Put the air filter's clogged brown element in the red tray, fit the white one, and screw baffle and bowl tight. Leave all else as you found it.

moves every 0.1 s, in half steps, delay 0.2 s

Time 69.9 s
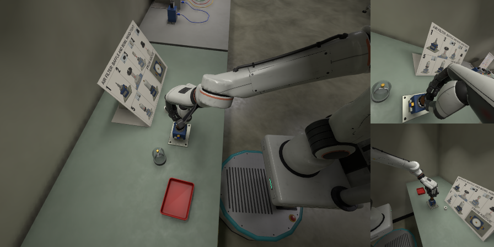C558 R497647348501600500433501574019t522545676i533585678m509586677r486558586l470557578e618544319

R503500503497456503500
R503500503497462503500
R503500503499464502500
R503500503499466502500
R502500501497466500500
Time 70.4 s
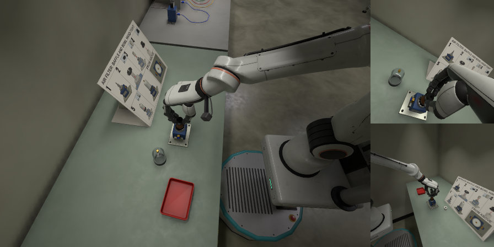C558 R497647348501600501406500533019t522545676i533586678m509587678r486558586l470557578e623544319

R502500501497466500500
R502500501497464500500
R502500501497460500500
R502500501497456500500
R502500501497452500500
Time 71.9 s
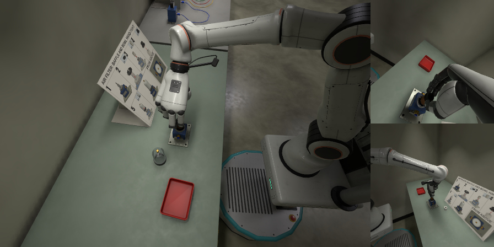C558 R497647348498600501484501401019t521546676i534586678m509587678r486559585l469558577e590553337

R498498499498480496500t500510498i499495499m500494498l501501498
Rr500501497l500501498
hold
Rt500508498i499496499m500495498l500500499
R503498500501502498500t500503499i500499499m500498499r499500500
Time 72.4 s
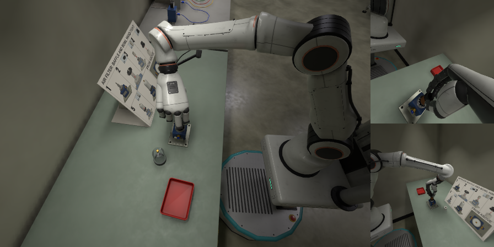C558 R497647348500600500519500402018t522546677i534585678m509586678r486560581l469559574e578560339

R503498500500504500500t500499500i500501500m500501500r500500501l501500501
R503498500500506500500t500499500i500501500r500500501
R503498500500508500500t500498500i500502500m500503500
R501498498500518500500t500498500i500503500m500503500
R503498500500532500500t500495500i500507500m500506500r500499501l500499501
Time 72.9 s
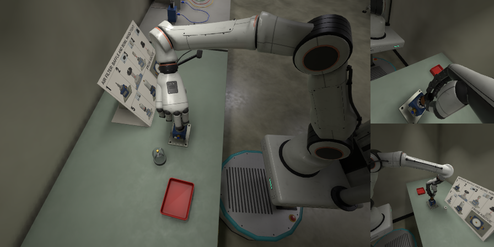C558 R497647348500600500515500401021t521545677i534586678m509587678r486560582l469559574e578560339

R503498500502558501500t500495500r500497504l501498505
R503498500502584501500t500497500r500496505l500499505
R503496500500596503500r500499508l500500505
R504496501502598504500t500501500r500500506l500500502
R504496498502594504500r500501505l500500502
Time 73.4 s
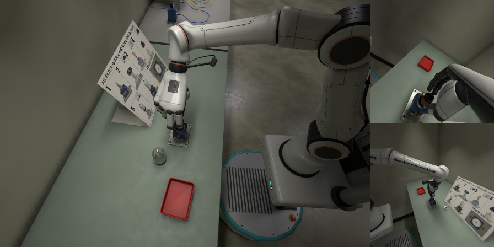C558 R497647348502600500463501407033t521539677i534593678m509594678r486556587l469557579e588554337

R504496498502588504500r500500503l500500502
R503498500502578504500
R503498500503570503500l501499501
R503498500503562503500l501499501
R503498500505554504500
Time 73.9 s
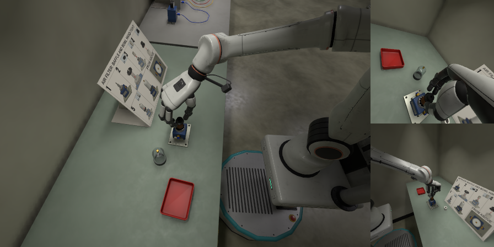C558 R497647348502600499410501457032t521540677i534593678m509594678r486557593l469558582e610545326

R503498500503548503500l500499501
R501496498504542501500l500499501
R500498500504536501500
R500498500503534500500l501500501
R503498500503534500500l501500501
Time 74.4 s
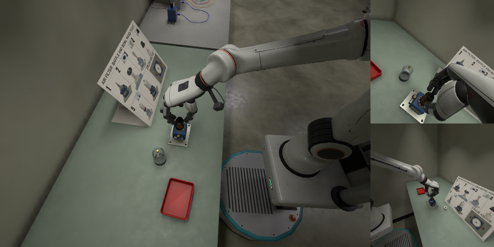C558 R497647348500600499400501510032t521540677i534594678m509594678r486557593l469556584e620544320

R501498498503534500500
R500498500503536500500
R502500501503538500500
R502500501503542500500
R502500501501550498500
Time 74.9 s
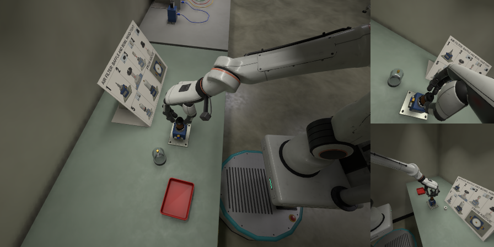C558 R497647348500600499408501539032t521540677i534593678m509594678r486557594l470556585e623543319

R500498500503560500500
R499498502503570500500
R499498502504580498500
R500498500503590497500
R500498500503594497500
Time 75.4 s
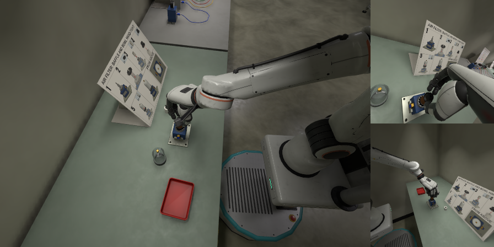C558 R497647348499600499446500584032t521540677i534594678m509594678r486557594l470556585e618544319

R500500500503600497500
R498502499501602496500
R500502497500606497500
R501502498500608497500
R502502501498606496500
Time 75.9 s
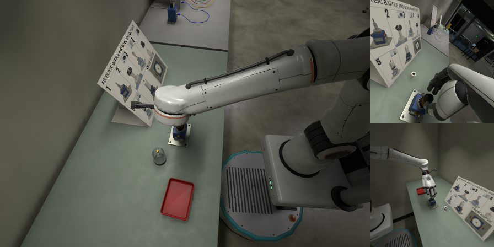C558 R497646348498600500535500594032t521540677i534594678m509594678r486557594l470556585e593550318

R500502500498606496500
R500502500497606497500
R502502501498608499500
R502500501498606499500
R502500501497596500500
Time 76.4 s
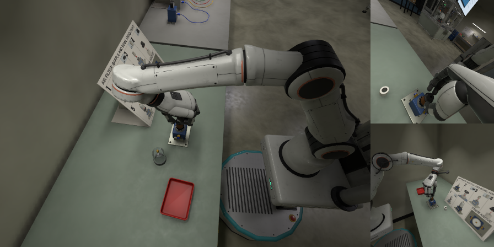C558 R497647348499600501598500520032t521540677i534594678m509594678r486557594l470556585e568564324

R503500500497558500500
R503498500497520500500
hold
hold
R503498500499496502500t500503500i500496500m500496500
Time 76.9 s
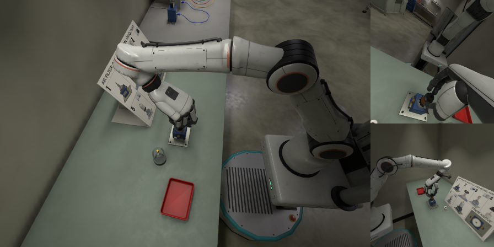C558 R497647348501600501593500464032t521540677i534594678m509594678r486557594l470556585e564570332

Rt500505500i500494500m500494500
R503498500500496500500t500505500i499494500m500494500
R502500501500492500500t500505500i499494500m500494500
R501500498500478500500t500504500i500495500m500495500
R503500500500460500500t500502499i500499499m500498499
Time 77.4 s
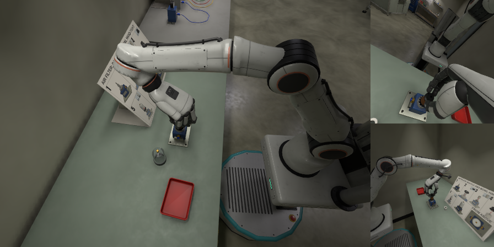C558 R497647348500600500594500467021t521545677i534587678m509588678r486557594l470556585e564569332

R502500501500432500500t500506498i499498499m500497498r500501497l500500497
R502500501500404500500t500507498i499498499r500500496l501500496
R503498500502392501500i500496499m500495498r500500496
R504498501502390501500t500508498r500500496l501501496
R503498503503392500500t500509498i500496499r500500496
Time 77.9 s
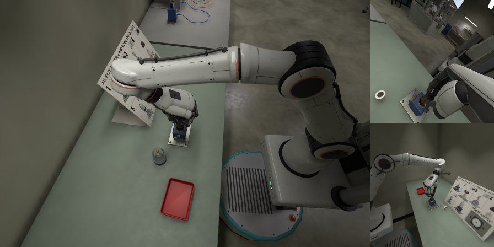C558 R497647348500600499596500527019t522546676i533586678m509587678r486557590l470556581e566566326

R502498501503392500500t501511497i499496499m500495498r500501496l500501497
R503498503502396501500t501512497r500501496l500501497
R503500503502398501500
R503500503502398501500m500494498r499501496l500501497
R503500503499400502500
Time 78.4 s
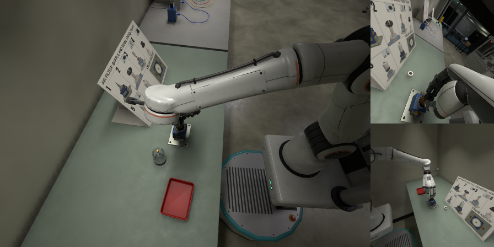C558 R497647348501600499528500596018t521545677i534584678m509586678r486558584l470558576e588552318

R505500504499402502500
R506500502499402504500r500502498l500501498
R504500501499412504500
R504502501497428503500
R504502501497440503500
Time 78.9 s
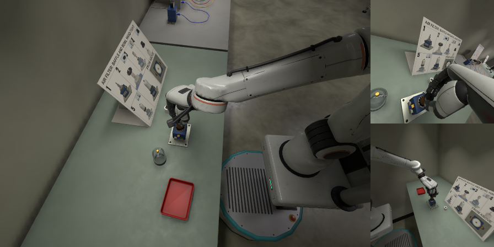C558 R497646348501600500439501580018t522545677i534584678m509586678r486559580l469559573e614544319

R504502501497450503500t499513497i499496499r499501499
R503502503499458502500
R503502503499462502500
R503502503499464502500
R503502503497466500500
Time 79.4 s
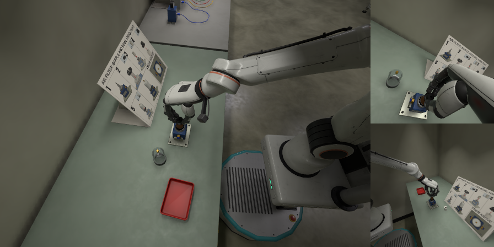C558 R497646348501600501408501539018t522546677i533585678m509586678r485561579l469559572e622544319

R503502503497466500500
R502502501497466500500
R502502501497464500500
R502502501497460500500
R502502501497454500500
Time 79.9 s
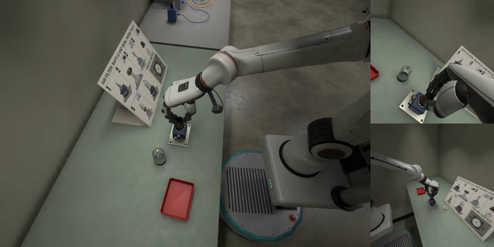C558 R497646348500600501400500507018t522546677i533585678m509586678r485561579l469559572e622544320

R502500501497450500500
R502500501497448500500
R502500501497440500500
R499500502496430499500
R499500502497418497500
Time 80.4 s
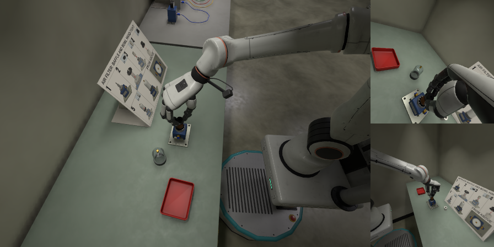C558 R497646348500600502408500461018t522546677i533585678m509587679r485561579l469559572e614544324

R500500500497410497500
R500500500497406497500
R499500502497404497500
R499498502497404497500
R500498500498410496500
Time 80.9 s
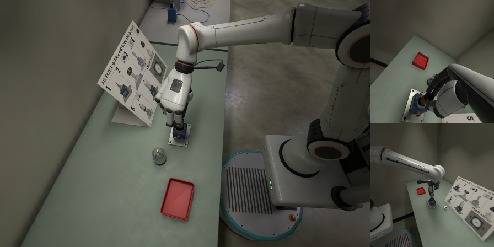C558 R497647348499600501466501406018t522546677i533585678m509587679r485561579l469559572e595550334

R500498500498444496500
hold
hold
R500498500500500497500
hold
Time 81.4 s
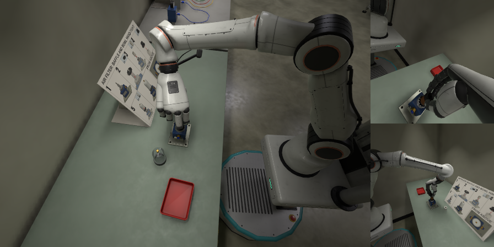C558 R497647348499600500519500402018t522546677i533585678m509587679r485561579l469559572e579560339

hold
R501498498500502500500t500509498i500496499m499494498
R501498498500506500500t500503499i500498499m500498499
R501498498500506500500t500499500i500501500m500501500
R501498498500508500500t500499500i499502500m500502500
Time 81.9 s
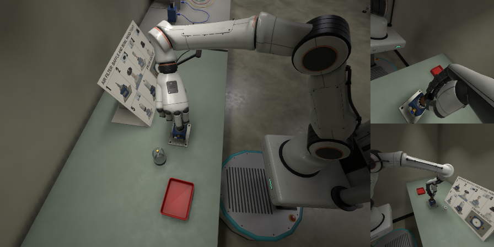C558 R497647348500600500518500402018t522546677i534585678m509587679r485561579l469559572e578560339

R503498500502518501500t500499500i499502500m500503500
R503500500502534501500t500498500i500503500m500503500
R503498500500562500500t500495500i500506500m500505500r500499501l500499501
R503498500500586500500t500494500i500506500r500500505l501498505
R504498501500596503500i500504500r500498505l501498504
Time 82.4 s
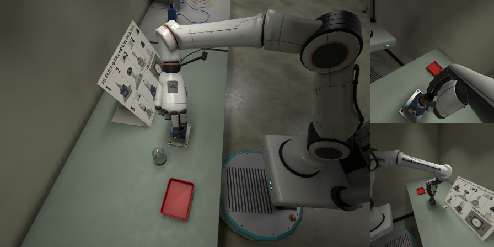C558 R497647348501600501502501400023t522544677i533588678m509590679r485561579l469559572e581558339

R504496498502598504500t500499500r500498509l501498507
R504496498502594504500m500500499l500499505
R503498500502586504500t500501500i500499500r500500505l500500504
R504498501503576505500r500500503l501500502
R503496500505568504500r500500503l501500502
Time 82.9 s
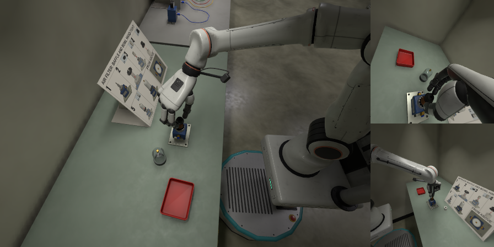C558 R497647348502600499425501434033t522539677i533594678m509593678r486558589l469556580e603547330

R504496498503560503500l501500502
R503498500503554503500r500499502l501500502
R503500500504548501500
R501498498504542501500l500499501
R500498500503538500500
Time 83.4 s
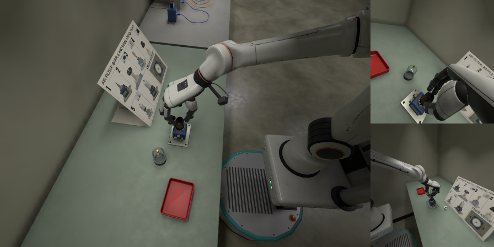C558 R497647348501600499400501495032t522539677i533593678m509593678r486557594l470556584e618544322

R500498500503534500500
R502498501503534500500
R503498500502534501500l501500500
R501498498503536500500
R500500500503538500500
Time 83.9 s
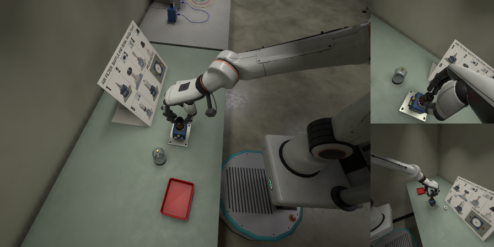C558 R497647348501600499404501527032t522539677i533593678m509593678r486557594l469555585e622544319

R502500501503542500500
R502500501503548500500
R500498500504560498500
R499498502504572498500
R499498502503582500500
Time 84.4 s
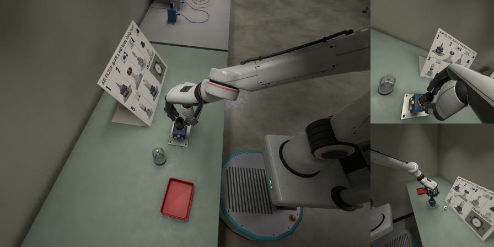C558 R497647348500600499425500566032t522539677i533593678m509593678r486557594l470555585e622544319

R500500500501588498500
R500500500503596497500
R500500500501600496500
R500500500501602496500
R500502500501604496500
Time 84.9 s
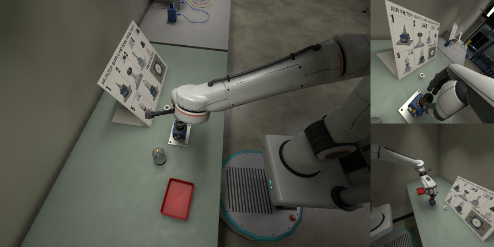C558 R497646348498600500499500600032t522539677i533593678m509593678r486557594l470555585e604546318

R501502498500606497500
R501502498498608496500
R500502500498608496500
R500504500497608497500
R502502501498608499500
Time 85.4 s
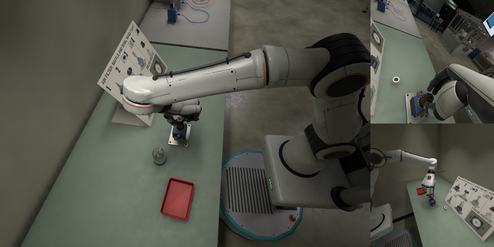C558 R497646348499600501583500555032t522539677i533593678m509593678r486557594l470555585e576558320

R502500501497606500500
R502500501497592500500
R503498503497552500500
R503498500497516500500
hold
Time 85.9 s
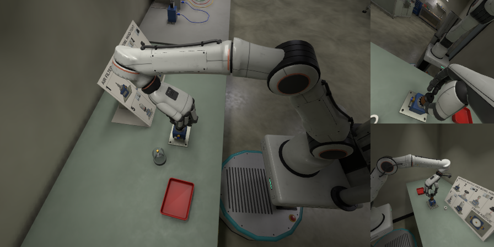C558 R497647348501600501594500467032t522539677i533593678m509593678r486557594l470555585e564569331

hold
R503500500499498502500t500505500i500496500m500496500
R503498500499496502500t500507500i500494500m500491500
R503498500500494500500i500494500m500495500
R503498500500492500500t499506500i500494500m500495500
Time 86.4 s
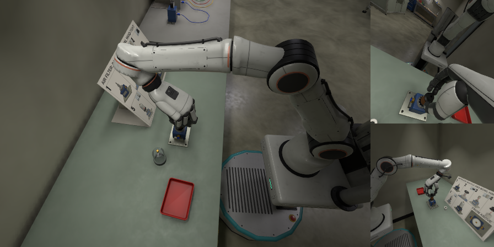C558 R497647348500600500594500465030t522540677i533592678m509592678r486557594l470555585e564569332

R502500501500478500500t500504498i500499499m500498499
R502500501500460500500t500507497i500498498m500496498r500501497l500500498
R503500500500432500500t501511496i499497498m499495497r500500496l501500496
R503498500500406500500t501507498i499497499m499496498r500500496
R503498500502394501500i500498500m500497499r500500496l501501496
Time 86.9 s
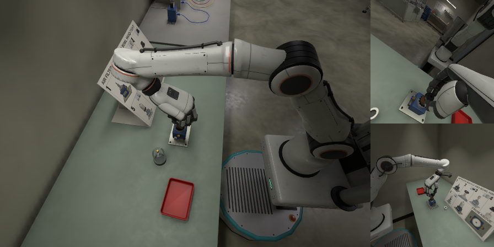C558 R497647348500600499599500489019t522546676i534586677m509587678r486557592l470555583e564569330

R503498500502392501500i500498500r500500496l501501496
R504498501503392500500t500508498i500497500m500496499r500501496
R503498503503394500500t500510498r500501496l500501497
R503498503502396501500
R503498503500398503500t500512497i499497499m500496498r500501496l500501497
